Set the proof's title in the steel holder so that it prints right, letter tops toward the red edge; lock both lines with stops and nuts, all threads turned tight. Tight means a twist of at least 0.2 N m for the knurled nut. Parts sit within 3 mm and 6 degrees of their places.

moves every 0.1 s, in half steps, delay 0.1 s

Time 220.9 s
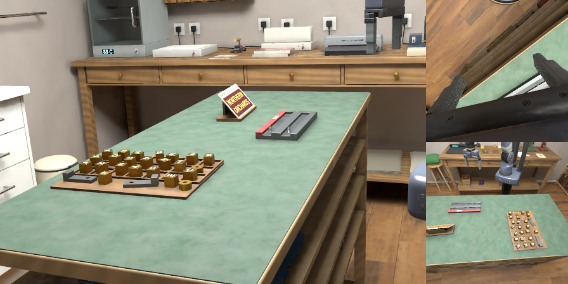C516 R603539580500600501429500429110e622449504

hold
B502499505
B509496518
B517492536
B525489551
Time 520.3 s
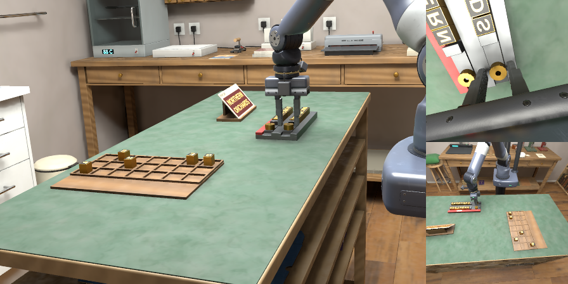C516 R546587599500600500597500478033e579469550

R502498499500398500500
R502498499500438500500
hold
hold
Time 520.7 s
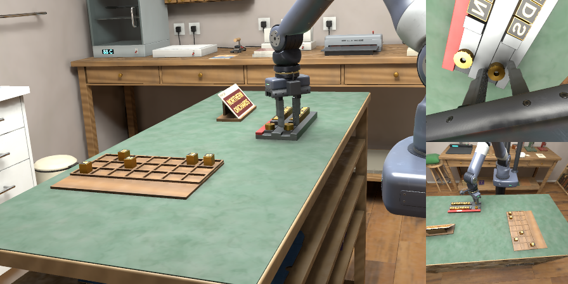C516 R546587599500600500594500535033e580469550

R500500500500500500467
hold
hold
R504498499
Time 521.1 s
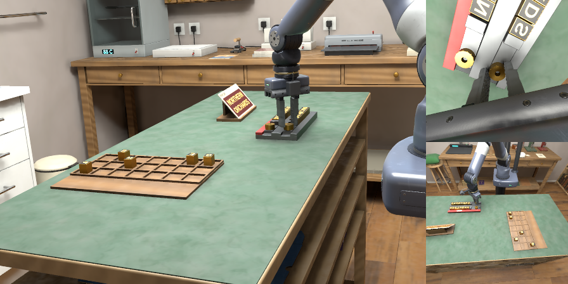C516 R546587599500600500593500536025e579469550

hold
hold
R504498499500548500500
R504498499500594500500
R504498499500610500500
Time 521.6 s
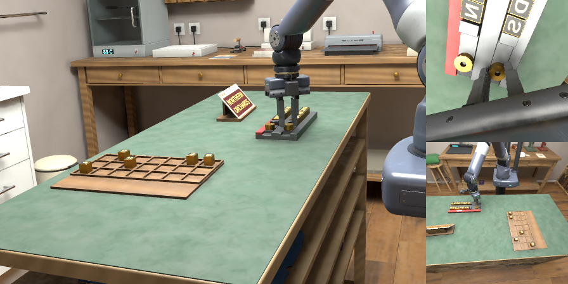C516 R546587599500600500599500512025e579469550

R502498499500608500500
R502498499499610498500
R500498500501610497500
R498498501501612497500
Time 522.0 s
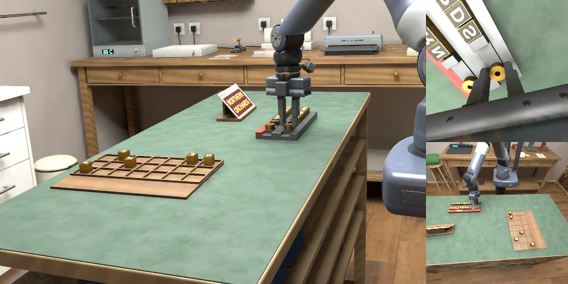C516 R547587599500600500570500428025e580469550

R498498501500612500500
R496498501500610500500
R497498503500612500500
R495498504500612500500
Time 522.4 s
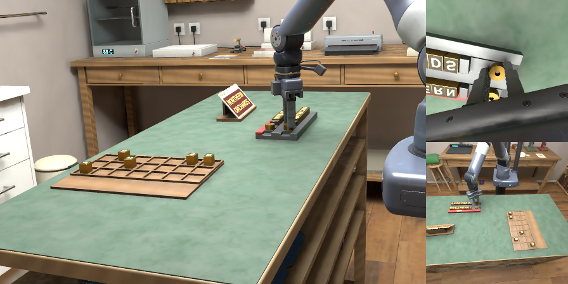C516 R547587599501600500493500400025e580469550

R496498506502610499500
R496498508503612501500
R496498508503612501500
R497498510504612501500
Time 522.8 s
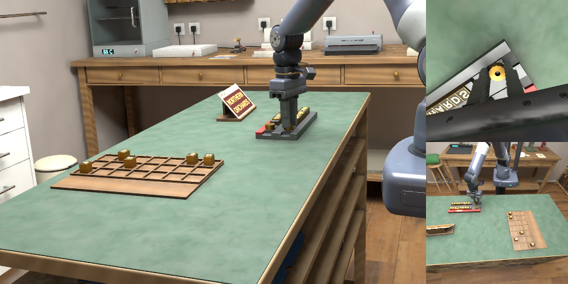C516 R547587598500600499421499438025e579469550

R497498510504612501500
R499498511504612499500
R499498511504610499500
R502498512505612496500
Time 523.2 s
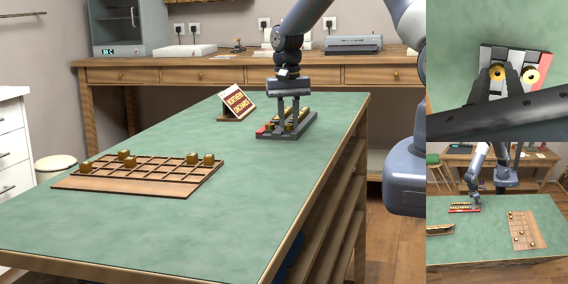C516 R546587598499600498401499517025e580469550

R502498512505610496500
R504498511503612497500
R505498509503610497500
R505498509503612497500
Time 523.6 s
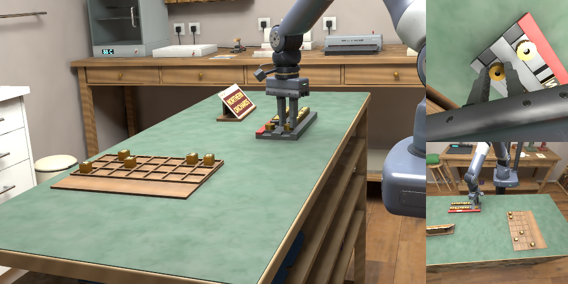C516 R545587598499600499446500584025e579469550

R507498508503612497500
R507498508501612497500
R508498506501610497500
R508498506501610497500
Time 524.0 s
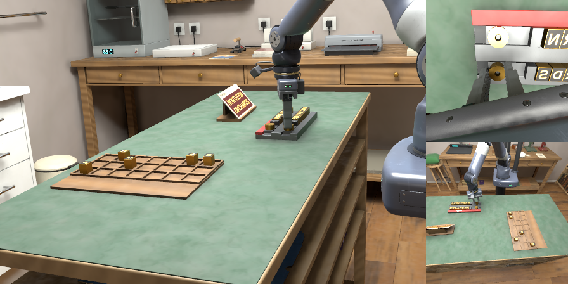C516 R545587599499600500526501597025e579469550

R508498504501604496500
R508498504501566496500
R507498502
hold
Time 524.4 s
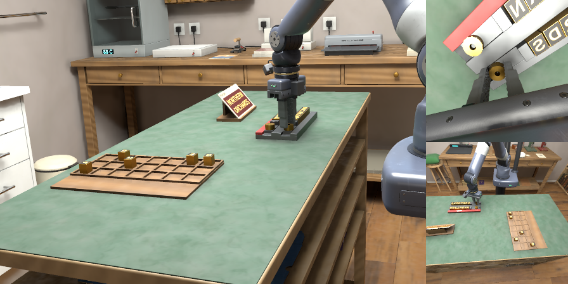C516 R546587599499600500569501572025e579469550

hold
R502498499500500500500
hold
hold
hold
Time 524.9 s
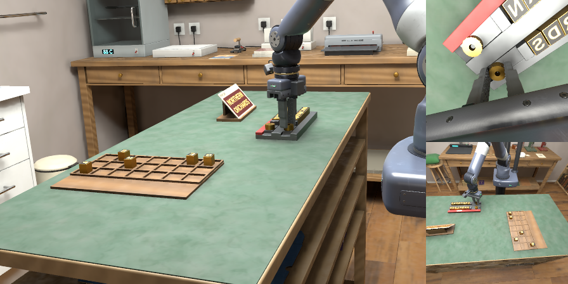C516 R546587599499600500570501572025e579469550

R502498499500500500500
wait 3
R502498499500500500510
R502498499500500500508
hold
hold
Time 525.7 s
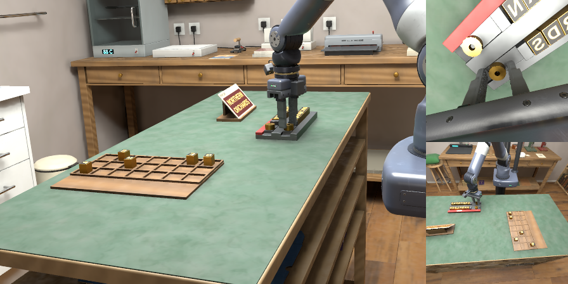C516 R546587599499600500570501572033e579469550

R502500499500488500500
R504500499502448499500
R504498501502410499500
R503498501500394500500
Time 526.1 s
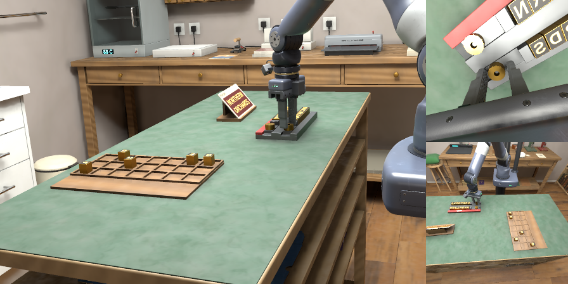C516 R546587599500600500556500583033e579469550

R503498501498390501500
R502498499498388501500
R501498497501390502500
R501500497501390502500
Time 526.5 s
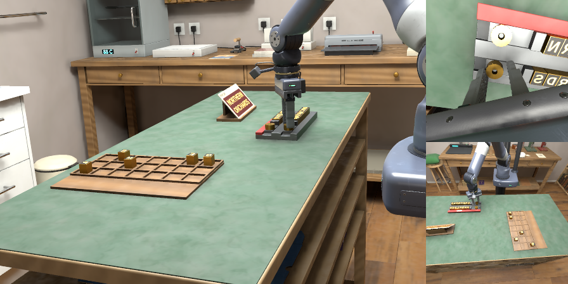C516 R546587600500600500479500598033e579469550

R502500499500390500500
R500498500500392500500
R500498500498390501500
R502498499498390501500
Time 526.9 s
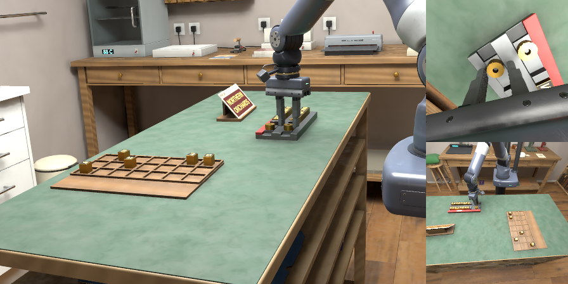C516 R546587599500600500410500543033e579469550

R502500499500390500500
R501500497501388502500
R499500498500390500500
R502498499500392500500
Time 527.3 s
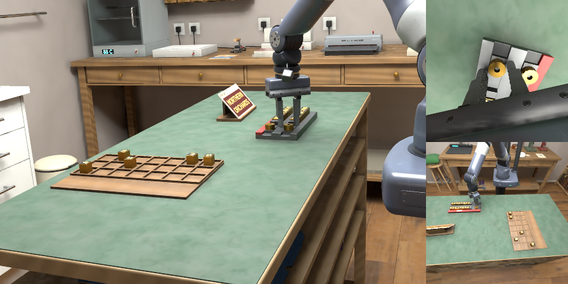C516 R546587599500600500404500471033e579469550

R502498499500402500500
R502498499500438500500
hold
hold
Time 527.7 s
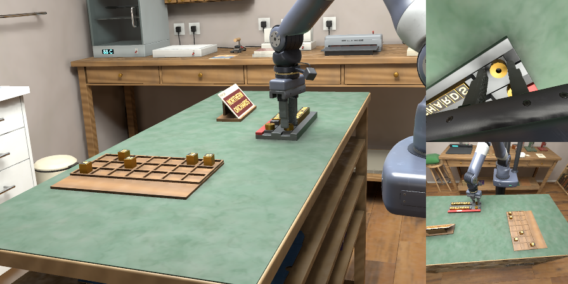C516 R546587599500600500443500418033e579469550

R502500499500500500494
hold
hold
R503498501500502500494
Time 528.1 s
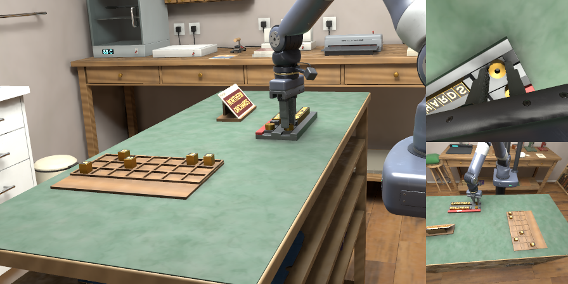C516 R546587599500600500443500418027e579469550

hold
R503498503
hold
R503498503500500500494
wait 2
R503498503502542499500
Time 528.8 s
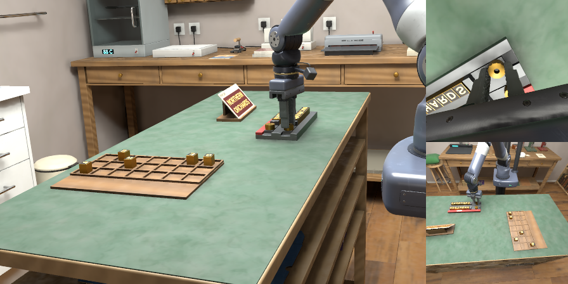C516 R546587599500600500443500418025e579469550

R503498503502584499500
R503498503502600499500
R503498503502604499500
R503498503502604499500
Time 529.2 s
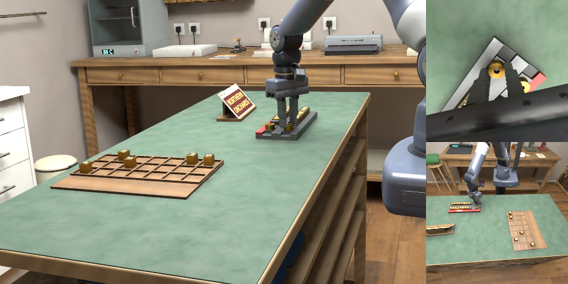C516 R546587599500600499407499462025e579469550

R503498503501602497500
R503498503501604497500
R501498504501604497500
R501498504502604499500
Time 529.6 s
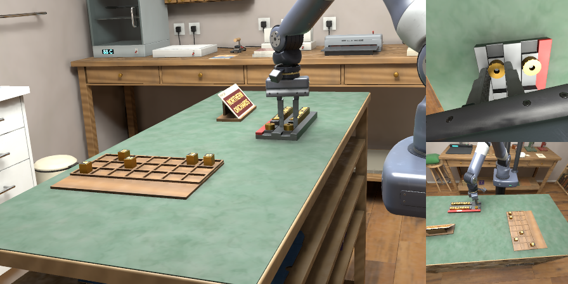C516 R546587599500600499404500527025e580469550

R501498504502598499500
R501498504502576499500
R499498504502550499500
R499498504502538499500
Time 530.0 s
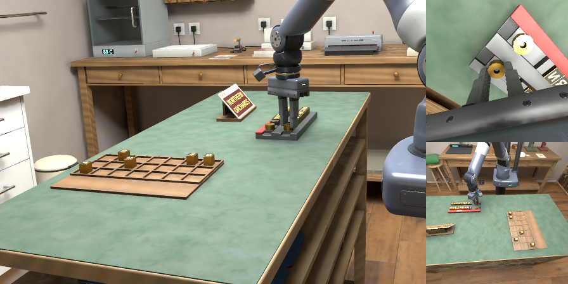C516 R546587599500600499443500582025e580469550

R499498504502536499500
R499498504502536499500
R499498503502536499500
R497498503501528502500
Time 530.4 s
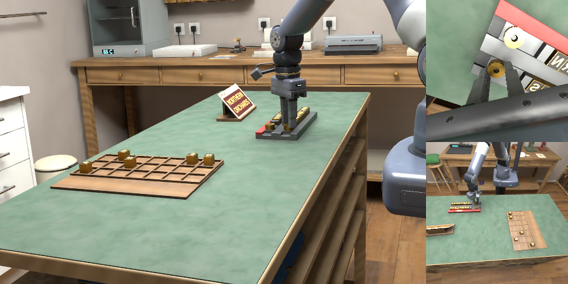C516 R547587599501600500466501594026e579469550

R497498503501518502500
R498498505503514501500
R498498505503512501500
R498498505503512501500
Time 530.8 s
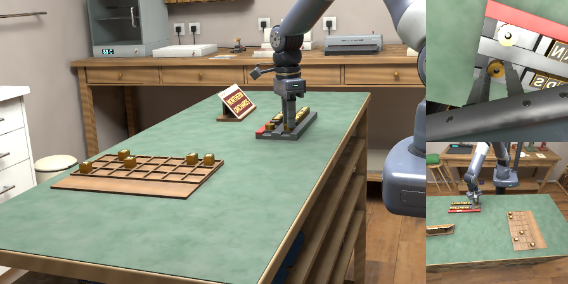C516 R547587599500600499480501598025e579469550

R499498504503514501504
R498498505503524501500
R498498505503532501500
R498498505503534501500
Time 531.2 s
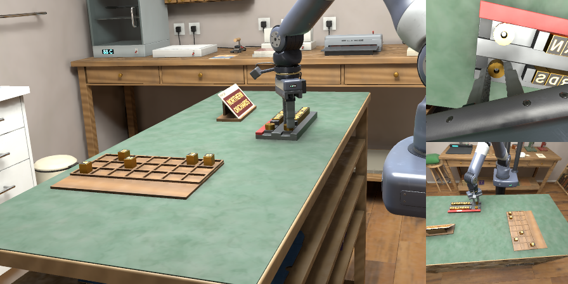C516 R546587599500600499495501600024e579469550

R498498505503534501500
R499498504502530499500
R502500499500488500500
hold
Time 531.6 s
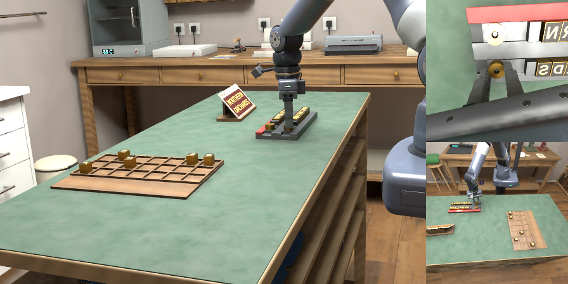C516 R546587599501600500513500599024e579469550

hold
hold
R502500499500498500504
R502500499500504500500
R502500499500512500500
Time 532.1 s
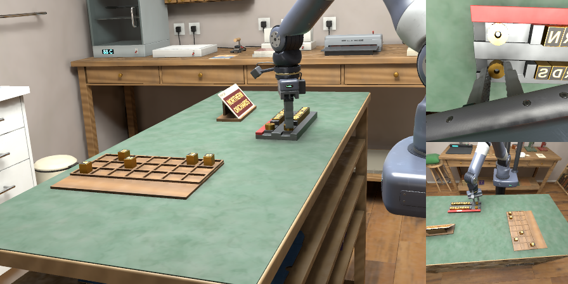C516 R546587599500600500504500600024e579469550

R502500499500514500500
hold
hold
hold
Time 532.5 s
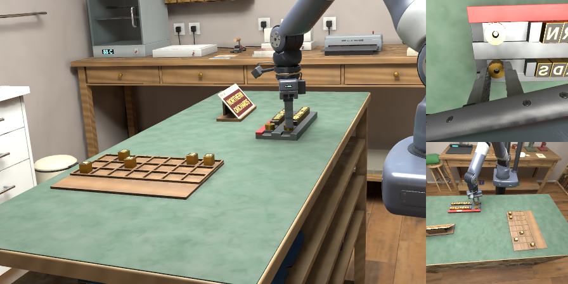C516 R546587599500600500510500600024e579469550

hold
R500500500500502500513
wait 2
R502498499500502500500
R502490499
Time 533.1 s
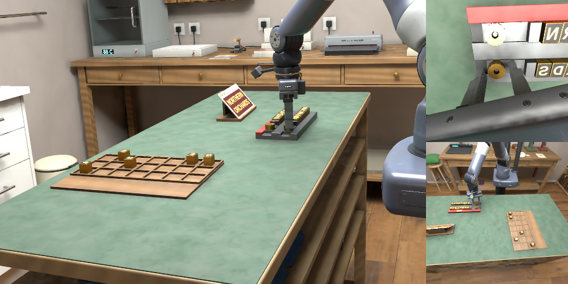C516 R546588599500600500510500599037e579469550

R502474499
R501448497
R504418494
R516404478500500500523
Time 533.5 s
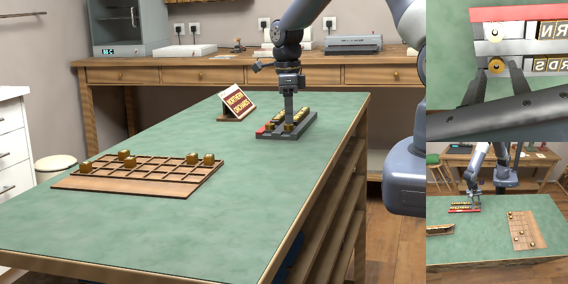C516 R546582599500600499511501599037e581467547

R534412452
R544434436500500500500
R545464434
R537488447
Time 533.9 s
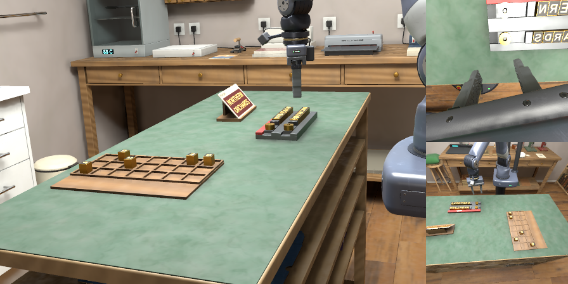C516 R552564590500600500511500599058e590456534

R520498472
R508500487
R502500495
hold
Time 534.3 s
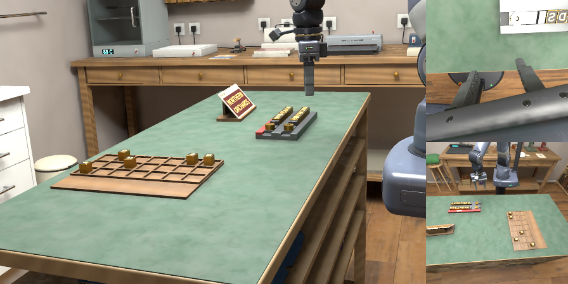C516 R558562582500600500511500599060e595452527

hold
hold
hold
hold
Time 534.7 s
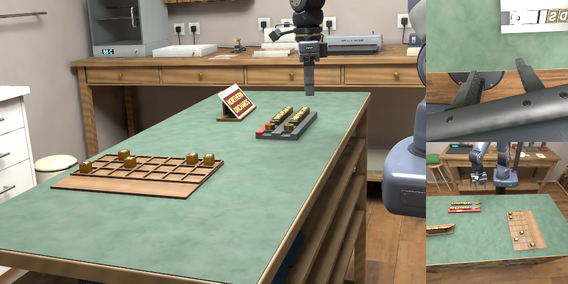C516 R558562582500600500511500599060e595452527

hold
hold
hold
hold
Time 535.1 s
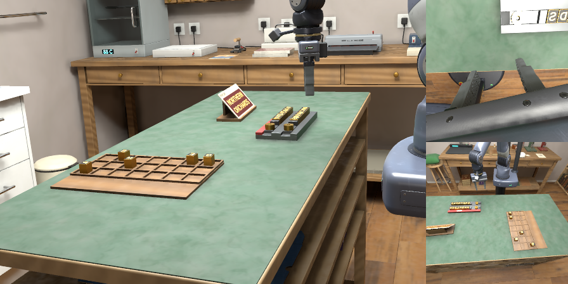C516 R558562582500600500511500599060e595452527

done
